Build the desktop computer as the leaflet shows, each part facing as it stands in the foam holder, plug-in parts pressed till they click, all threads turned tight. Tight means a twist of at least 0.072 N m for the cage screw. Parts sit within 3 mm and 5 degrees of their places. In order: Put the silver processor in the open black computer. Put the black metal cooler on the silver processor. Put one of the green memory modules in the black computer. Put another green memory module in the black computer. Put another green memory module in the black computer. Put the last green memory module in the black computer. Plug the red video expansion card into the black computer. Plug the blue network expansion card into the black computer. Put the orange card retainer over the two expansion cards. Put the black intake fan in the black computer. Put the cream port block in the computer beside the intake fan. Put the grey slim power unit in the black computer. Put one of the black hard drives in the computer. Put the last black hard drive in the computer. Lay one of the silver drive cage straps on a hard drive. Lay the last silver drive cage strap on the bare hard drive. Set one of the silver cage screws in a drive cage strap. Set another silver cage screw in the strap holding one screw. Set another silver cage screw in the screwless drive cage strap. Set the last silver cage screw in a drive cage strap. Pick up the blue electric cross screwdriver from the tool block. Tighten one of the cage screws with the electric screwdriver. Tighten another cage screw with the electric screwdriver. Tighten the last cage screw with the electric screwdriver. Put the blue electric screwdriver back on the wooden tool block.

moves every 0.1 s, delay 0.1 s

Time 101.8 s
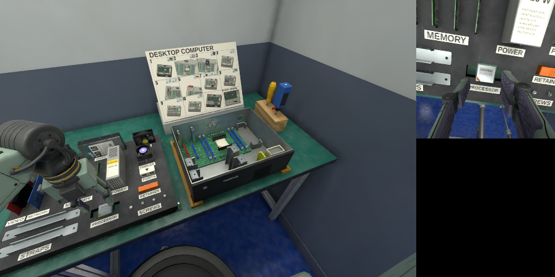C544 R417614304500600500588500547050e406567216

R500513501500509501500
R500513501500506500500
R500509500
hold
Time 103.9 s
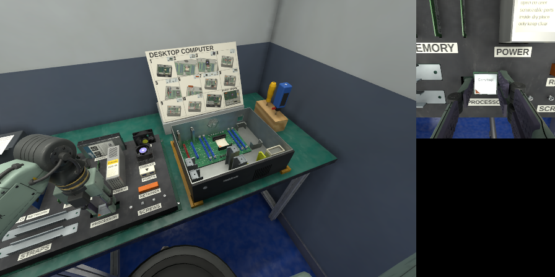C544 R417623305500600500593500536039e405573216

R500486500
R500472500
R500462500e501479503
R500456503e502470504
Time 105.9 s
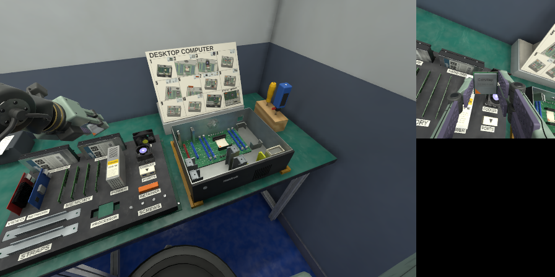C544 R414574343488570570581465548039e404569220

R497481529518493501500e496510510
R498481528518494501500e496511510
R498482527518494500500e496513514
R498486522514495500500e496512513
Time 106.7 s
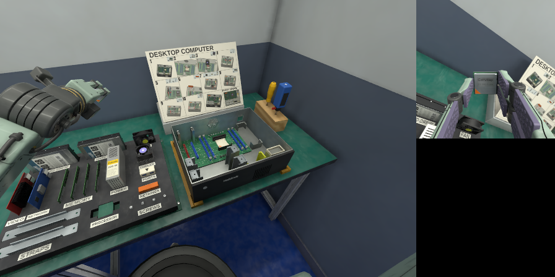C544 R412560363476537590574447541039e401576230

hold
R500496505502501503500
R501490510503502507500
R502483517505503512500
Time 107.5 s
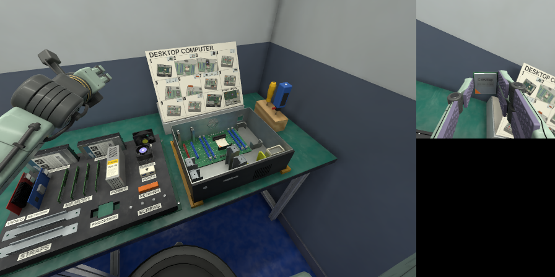C544 R414551372475522594586460532039e400575237

R521472527512508514500
R527473526512509513500
R532474525513510512500
R537476524513512511500
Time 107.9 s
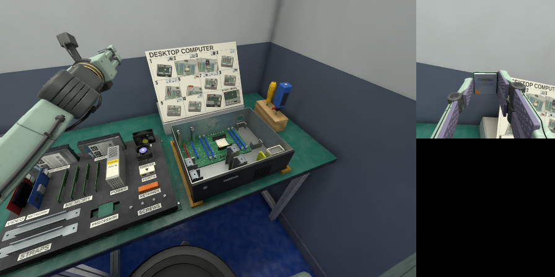C544 R423540383484501599595475516039e400577247

R542479523512514510500
R548483521510515509500
R551487519509516507500
R554491516507518506500
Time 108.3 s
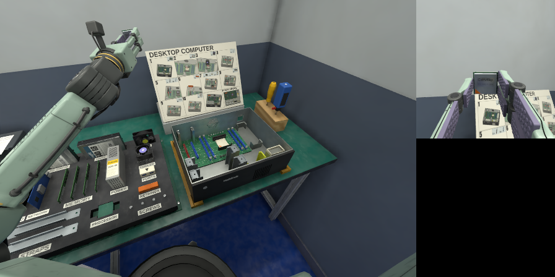C544 R440531393504484599599488494039e401579260

R554495513505518506500
R556500510503519505500
R557505508501520504500
R554510505498520503500
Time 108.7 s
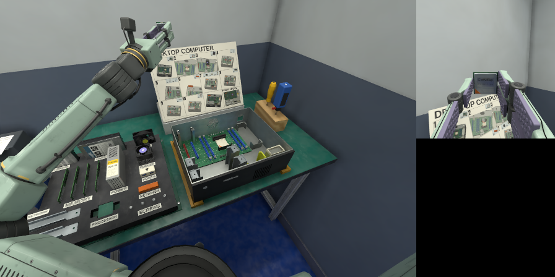C544 R464528399532477592594498467039e403575270

R552513502496519503500
R550516500493518503500
R549520499491518503500
R546523497490517503500
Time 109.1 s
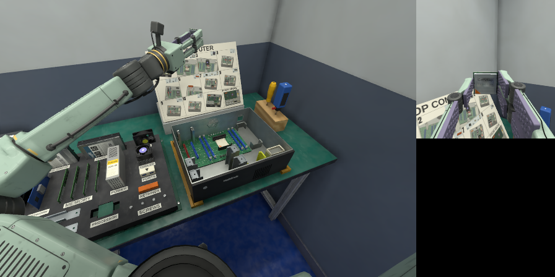C544 R487534400557484581582500442039e406561275

R542524496488516503500e522447509
R538525495486514504500
R536527494485513504500e526456512
R533529493485512504500e523470514
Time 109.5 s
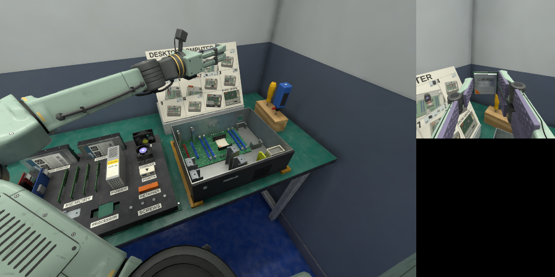C544 R505544399575499566566491425039e415541279

R529529493484510505500e522476514
R525529491483509506500e521480513
R523529491482508506500e517488514
R520530491482506506500e513495515
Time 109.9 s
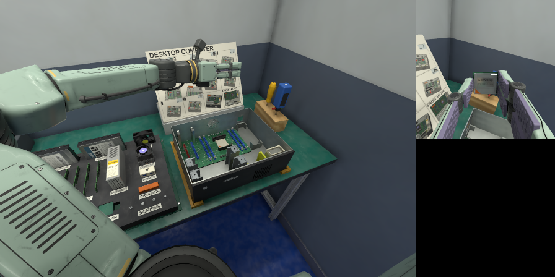C544 R518557395584518551554477419039e424531285

R516529492482504507500e510499514
R514528492482503508500e510499514
R512528492482501508500e511499513
R509527492482500508500e510499512
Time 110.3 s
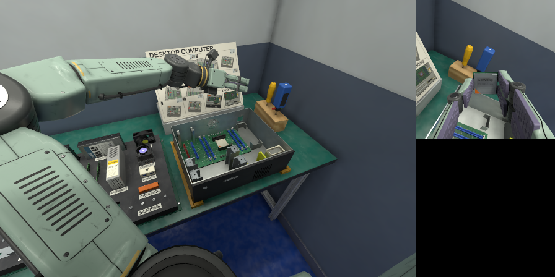C544 R525569392584539537552461424039e429530292

R507526491482499508500e510500512
R504523492483498508500e510499511
R502521494485497509500e510499510
R501520494486496509500e509499510
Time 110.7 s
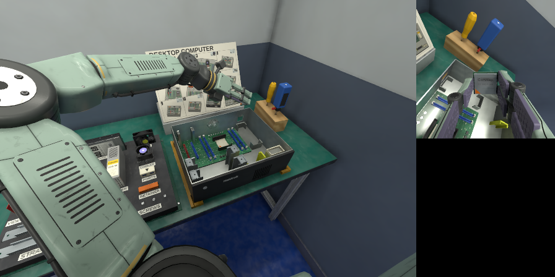C544 R529580388578556526558449436039e433530297

R500519494486495509500e509500509
R499517495487494509500e509500509
R498516496488494509500e509500508
R497515495488494509500e509499508
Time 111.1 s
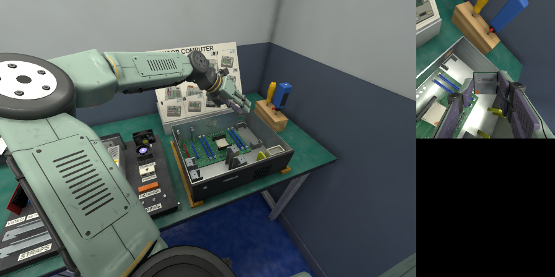C544 R528589386568571518569446451039e436530301

R496515495488493509500e509500508
R495514496489492510500e509499508
R494513497489491510500e509500508
R492512497490490511500e510500508
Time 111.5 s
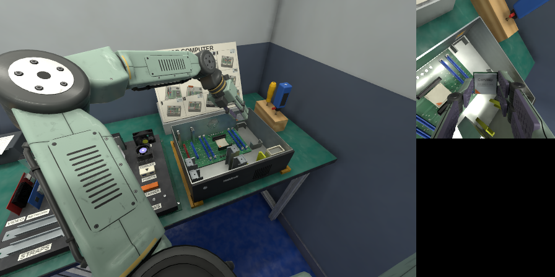C544 R527595384557582511580449468039e440530304

R491512497490489512500e510500508
R491510497491489512500e510499508
R491509497491488512500e511499508
R489508498492487512500e511500507
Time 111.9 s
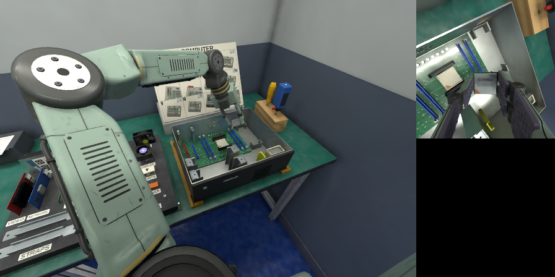C544 R523600383541591506591460488039e444530308

R489506499493486513500e511500507
R489504499494486513500e511500507
R489503499495486513500e510502508
R488502499496486513500e507504508
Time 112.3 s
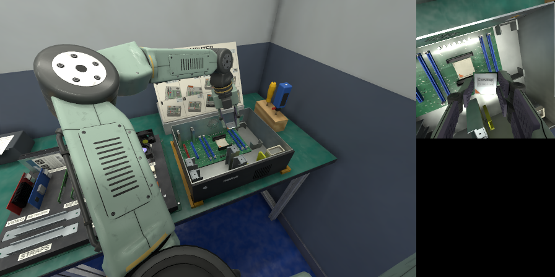C544 R518603382522597502597478511039e448530311

R488501500497485513500e506506509
R490499500498487511500e505507508
R492499500499490508500e503507506
R494499500499495505500e502504503
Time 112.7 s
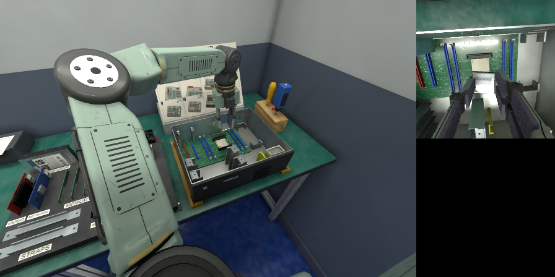C544 R514603382504600501595496532026e451533314

Re502501502
hold
hold
R502503501500499500524e500504502
